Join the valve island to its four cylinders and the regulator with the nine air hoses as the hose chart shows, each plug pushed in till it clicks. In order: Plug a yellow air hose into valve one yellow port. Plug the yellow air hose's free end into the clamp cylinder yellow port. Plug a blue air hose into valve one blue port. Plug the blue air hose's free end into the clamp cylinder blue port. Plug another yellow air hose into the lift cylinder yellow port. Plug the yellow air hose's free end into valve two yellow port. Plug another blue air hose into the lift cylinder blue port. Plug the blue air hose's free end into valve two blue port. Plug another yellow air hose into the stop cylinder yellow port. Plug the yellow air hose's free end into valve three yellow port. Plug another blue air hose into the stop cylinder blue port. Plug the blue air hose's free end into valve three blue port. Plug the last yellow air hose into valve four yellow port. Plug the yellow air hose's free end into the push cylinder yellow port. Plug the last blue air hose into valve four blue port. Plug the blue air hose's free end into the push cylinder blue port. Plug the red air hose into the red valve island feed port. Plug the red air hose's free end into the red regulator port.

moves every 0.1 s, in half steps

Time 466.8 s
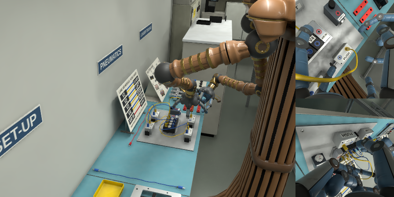C526 R599735703442561446455421458000t500531636i561500684m500478588r439500685e692674651 L581728680513587548523450584151t500616676i615500677m500445679r384500677e526618567

Ri520500500r480500500
Ri520500499r480500499
Ri520500498r481500498
Ri519500497r482500497
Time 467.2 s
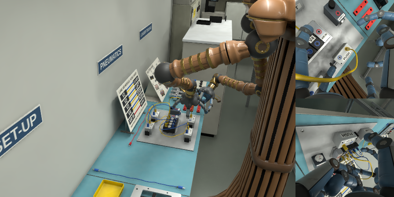C526 R599735703442561446455421458000t500531636i586500684m500478588r415500684e692674651 L581728680513587548523450584151t500616676i615500677m500445679r384500677e526618567

Ri516500496r484500496
Ri514500496r486500496
hold
R512488509r495500498 L502478496e492482503
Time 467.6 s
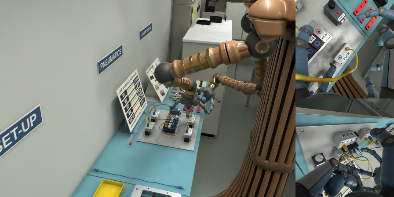C526 R599735703442561446455421458000t500531636i601500679m500478588r399500680e692674651 L581728680513587548523450584151t500616676i615500677m500445679r384500677e526618567

R528470523 L502448496e482464502
R543456535e521492527 L501420497e476450499
R551448541e555474551 L502408499e476442499
R555442546e565464559 L502402499e476436499
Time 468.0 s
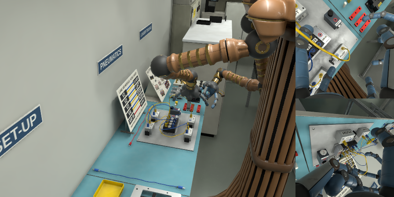C526 R608725711442562446455421458000t500531636i602500679m500478589r398500679e698672657 L580711680513587548523450584151t500616676i615500677m500445679r384500677e521609566

R553436547e565460559 L503400498499500498500e477432500
R542428537e568454557 L502406499e479434501
R530418526e560454547 L499416498e484442501
R517410513e538468531 L501442497e489460502
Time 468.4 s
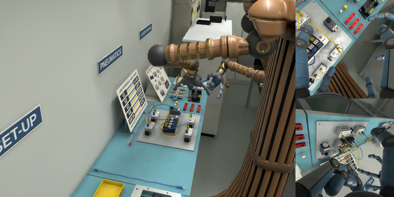C526 R617709720442562447455421458000t500531636i602500679m500478589r398500679e712662668 L580691680513587548523450584151t500616676i615500677m500445679r384500677e517595566

R508408502e540466530 L502476496e498480504
R502414496e542462533 Le500496504
R502422496e527472525 L502498499
R502446496
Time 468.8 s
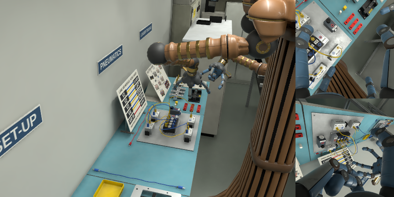C526 R617691720442562447455422458000t500531636i602500679m500478589r398500679e720655674 L581690680514587548523450584151t500616676i615500677m500445679r384500677e516593566

R502476496
hold
hold
Ri497500500r502500500
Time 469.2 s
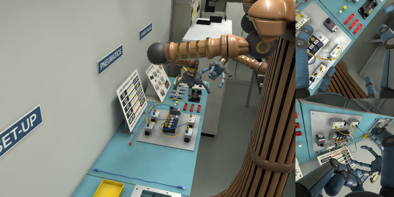C526 R617690720442561447455421458000t500531636i602500679m500478589r398500679e721654674 L581690680514587548523450584151t500616676i615500677m500445679r384500677e516593566

Ri482500503r519500503
Ri480500504r520500504
Ri480500503r520500503
Ri480500501r520500501
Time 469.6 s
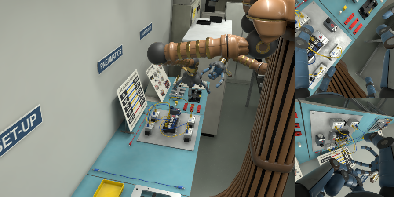C526 R617690720442561446455421458000t500531636i580500683m500478589r420500683e721654674 L581690680514587548523450584151t500616676i615500677m500445679r384500677e516593566

Ri480500500r520500500
Ri481500499r519500500
Ri483500499r516500500
Ri485500499r515500499
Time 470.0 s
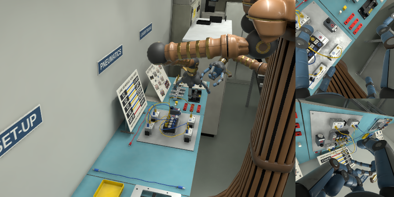C526 R617690720442561446455421458000t500531636i556500682m500478588r443500683e721654674 L581690680514587548523450584151t500616676i615500677m500445679r384500677e516593566

Ri486500499r515500499
Ri487500499r514500498
Ri487500498r514500498
Ri487500498m500501513r513500498
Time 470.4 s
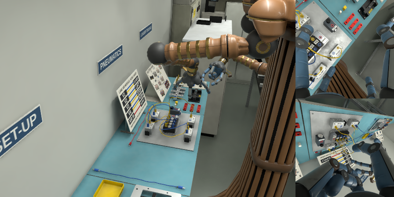C526 R617690720442561446455421458000t500531636i540500680m500478588r461500680e721654674 L581690680514587548523450584151t500616676i615500677m500445679r384500677e516593566

Ri488500498m500501513r512500498 L500498493t500488503i531500480m500503500r470500481
L492500472498500501500t500481503m500509500
L482502448497500502500t500479502m500512494
Rr501500500 L472504425494500501500t500485501i507500494m500512491e483480449
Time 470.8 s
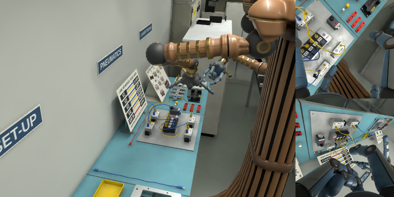C526 R617690720442561446455421458000t500531636i530500679m500478588r470500679e721654674 L578691673513588546523452585119t500594679i645500658m500456675r355500659e514592561

L467506410492500503500t500489500m500511488e481470443
L465508402490500504500t500488500m500512490e481464439
L464510400489500502500t500485500m500512493e484466437
L464508400488502503500t500484500m500511497
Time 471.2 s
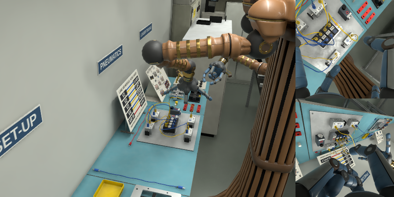C526 R617690720442561446455421458000t500531636i530500679m500478588r470500679e721655674 L569693652511591540524458588087t500577679i646500657m500471664r355500658e510586546

R499498494 L462506401488502503500t500487500m500509499
R490498473 L464508400488500503500t500488500m500512500
R481500451500502500500 L463508398489500502500t500488500m500506500e496458437
R474500427502504499500 L462508397489500502500t500488500m500506499
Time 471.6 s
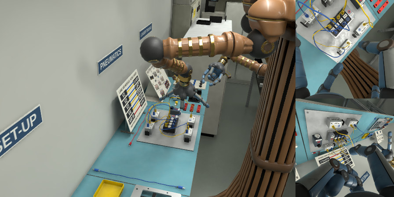C526 R614690713441561447455421459000t500531636i530500679m500478588r470500679e721655670 L560695631509594533525466590060t500560679i646500657m500481664r354500658e508578531

R468498414502504499500 L462508397488500503500t500487500
R464498407502504499500 L464508397488502503500t500487500e503454448
R463500406 L462508401488502503500t500487494e504450446
R461500404499504498500 L462508401489500502500t500487489e509454447
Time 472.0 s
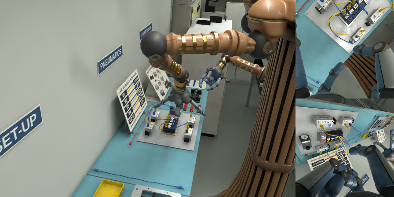C526 R605691693440562450453422459000t500531636i530500679m500478588r470500679e722657658 L552697608507596526527473593039t500543675i646500657m500484663r354500658e509569516

R463500403499504498500e514492458 L462508401489500502500t500490487
R463500403502504499500e515488463 L464508400488500503500t500489490e515472434
R463500403502504499500 L464506400488500503500t500488494e522494418
R462500401500504500500 L464508400489500502500t500490498e530508404
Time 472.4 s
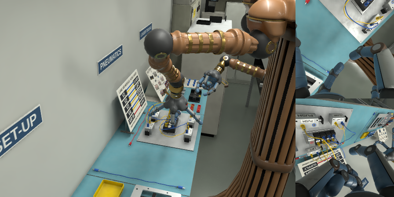C526 R596691672439563452450423461000t500531636i530500679m500478588r470500679e725655649 L543698587505598518527481594024t500527663i646500657m500484663r354500658e513563500

R462498401500504500500 L462508401489500502500t500493499e535510401
R463500403500504500500 L462510401489500505500t500495500e537508411
R463500406502504499500 L463508403489500505500t500495500e540506416
R463500406502504499500 L463508403488500503500t500495500e544508419
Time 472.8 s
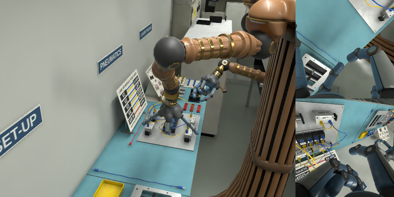C526 R587691651438564455449423461000t500531636i530500679m500478588r470500679e726654642 L534700565503599511528489595017t500520663i646500657m500484663r354500658e521565479

R463500406500504500500 L463508403488500503500t500495500e551514415
R463502406499504498500 L466514403489500502500t500499499i499500501m500503498e547510428
R463500406499504498500 L466522408490500504500t500496496i495500504m500509494r505500505e547520435
R463500406502504499500 L470544417490500504500t500498499i499500500m500502499r500501500e539538450
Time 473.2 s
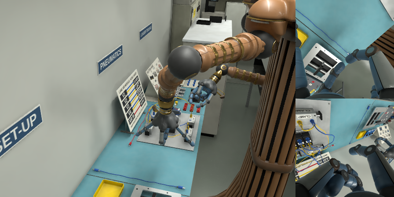C526 R578692630437565457447424463000t500531636i530500679m500478588r470500679e724655638 L526705544502600504528496596007t500516660i643500660m500489659r356500660e532568462

R463502406502504499500 L474566431490500504500t500496499i497500503m500504498r504500503e541574456
R463500406500504500500 L484584456t500494497i493500506m500506495r506500505e529586475
R463500406500504500500 L492596476497500502500t500501502i502500498m500495503r497500497e512582500
R464504407 L499604494
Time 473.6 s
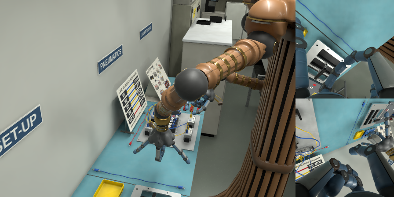C526 R568692609436566460445425464000t500531636i530500679m500478588r470500679e718659632 L522725534501600500529499596004t500513661i639500664m500489659r358500661e538584457

R462502408500504500500 L501602502i505500496e504586518
R465502409499504498500e451536509 L504596502i503500497e533608501
R466500408499504498500e438544541 L506586501i505500496e559620489
R468500411500502500500e433542537 L506570501i505500496e547594497
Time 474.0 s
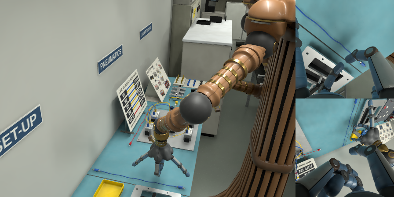C526 R560692588436566462443425466000t500531636i530500679m500478588r470500679e707666634 L522745534501600500529499596011t500515663i644500660m500484662r354500657e544606458

R470500422500502500500e436534514 L504554502e521554508
R475502438500502500500e445526499 L502528503e505524508
R482502452500502500500 L502508503i501500499e502508503
R491500475 Le502502499
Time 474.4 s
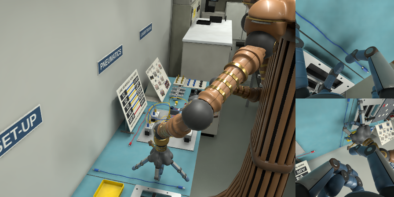C526 R554693576435567463442426466000t500531636i530500679m500478588r470500679e696672635 L522751534501600500529500596011t500515663i644500659m500484663r354500657e547613459

hold
hold
L501496502
hold
